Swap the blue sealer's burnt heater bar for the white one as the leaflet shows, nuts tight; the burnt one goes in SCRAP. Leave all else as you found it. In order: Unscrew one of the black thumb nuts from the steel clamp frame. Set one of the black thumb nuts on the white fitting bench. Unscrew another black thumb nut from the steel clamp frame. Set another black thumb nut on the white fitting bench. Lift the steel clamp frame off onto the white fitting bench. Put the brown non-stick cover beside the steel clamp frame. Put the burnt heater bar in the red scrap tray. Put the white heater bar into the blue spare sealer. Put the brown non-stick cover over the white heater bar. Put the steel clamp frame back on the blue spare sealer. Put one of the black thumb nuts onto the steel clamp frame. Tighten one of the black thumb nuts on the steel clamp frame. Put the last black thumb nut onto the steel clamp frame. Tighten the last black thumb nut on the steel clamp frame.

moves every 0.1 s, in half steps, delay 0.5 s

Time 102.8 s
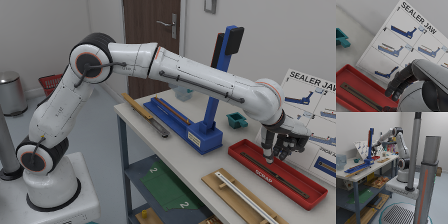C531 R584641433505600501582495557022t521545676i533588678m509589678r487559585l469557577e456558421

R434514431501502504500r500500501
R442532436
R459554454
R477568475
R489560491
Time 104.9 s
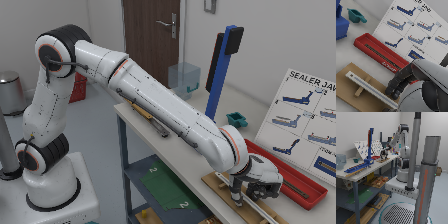C531 R557656403504600502583496555030t521541676i533592678m509592678r486557594l469555585e441552413

R500500502t500512500i500488500m500489500
Rt500502500i500498500m499500500
Rt500505498i500498499m500498499r500500499l501500499
R498496500t501510497i499496498m500496498r500500496l501501496
R498490500t501515496i499492498m500492498r500500496
R498484500r500500496l501501496
R498480500r500500496l501501497
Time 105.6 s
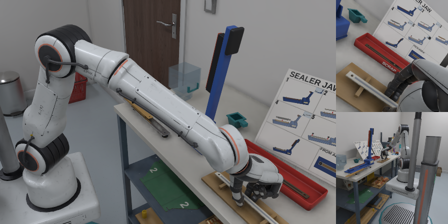C531 R557655403503600502583496555016t521547677i534585678m509585678r486557594l469555585e441552414

R498478500m499494497r500500496l501501497
R498478502r500501496l500501497
R498486502r500501496l500500497
Rr500501496l500501497
R500498500
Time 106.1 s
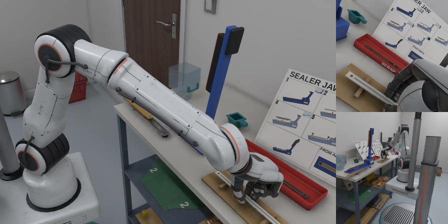C531 R557654403504600502583496555012t522551676i534583678m509584678r486557589l470556580e441551414

Rr499501497l500501498
R498494500
R498476500r499502498l500501498
R496454503
R486430512
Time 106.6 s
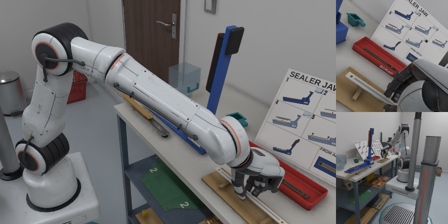C531 R557650403504600502583496555012t521551676i534583678m508583677r486558583l470558575e439551414

R472422527
R451438548
R433466566
R424486575
R424494577
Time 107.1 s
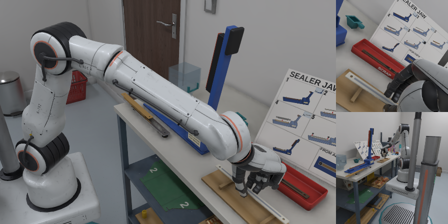C531 R557645403504600502583495555012t521551676i534583678m508583677r485560580l469560572e438550415

R425498579502500502500
R427500579
R429500582
R431500586
R433500586
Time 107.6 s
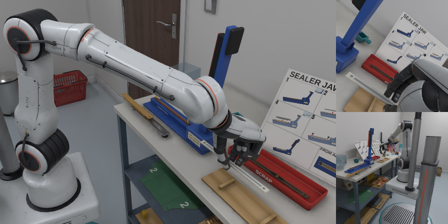C531 R545633415505600502583495555012t521551676i534583678m508583677r485560580l469560572e419545423

R436500587
R440498587
R442498589
R444498592
R450500594
